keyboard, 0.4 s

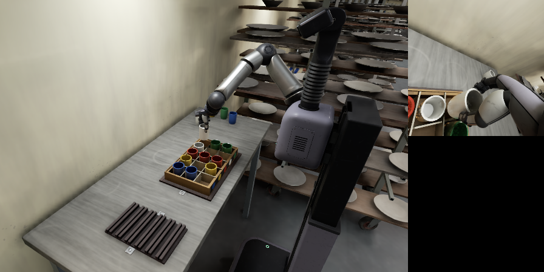R 19 546 1016, 0 100 0, -34 0 94, 42, tips 13 11 104, 20 64 105, 5 65 105, -8 36 47. Base. Camera 696, 2 50 86, 100 -4 0

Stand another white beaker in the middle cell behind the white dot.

> d25 f9 s44 e2 x15
